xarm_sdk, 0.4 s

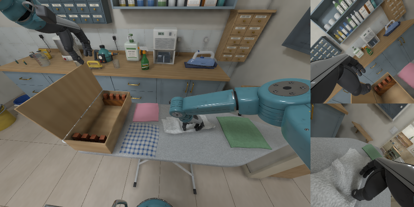R 486 -155 903, 0 -1 -100, 23 -97 1, 50, tips 15 14 124, 21 79 126, 4 79 125. L 502 302 1267, 20 -1 -98, -98 -1 -20, 36, tips 15 -21 124, 21 -72 126, 4 -72 125. Base. Head 6 43. Camera 141 8 1398, 73 7 -68, 10 -99 0
right.set_servo_cartesian([486.4, -155.1, 902.6, 179.3, 0.1, 13.4])
right.set_gripper_position(441)
right.move_thumb(15.3, 14.5, 124.2)
right.move_index(21.1, 79.3, 125.6)
right.move_middle(4.1, 79.3, 125.2)
left.set_servo_cartesian([502.1, 301.9, 1266.7, -168.3, -0.4, -89.6])
left.set_gripper_position(318)
left.move_thumb(14.6, -21.4, 123.8)
left.move_index(21.2, -72.1, 125.6)
left.move_middle(3.8, -72.4, 125.0)
base.move(0.0, 0.0, 0.0)
head.move(5.8, 43.1)

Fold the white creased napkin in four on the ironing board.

right.set_servo_cartesian([477.6, -157.8, 895.9, 179.3, 0.2, 13.4])
right.set_gripper_position(443)
right.move_index(21.1, 78.8, 125.6)
right.move_middle(4.1, 79.1, 125.2)
left.set_servo_cartesian([502.1, 301.9, 1266.6, -168.3, -0.4, -89.6])
left.set_gripper_position(321)
left.move_thumb(15.5, -22.1, 123.9)
left.move_index(21.2, -72.0, 125.6)
left.move_middle(3.8, -72.6, 125.1)
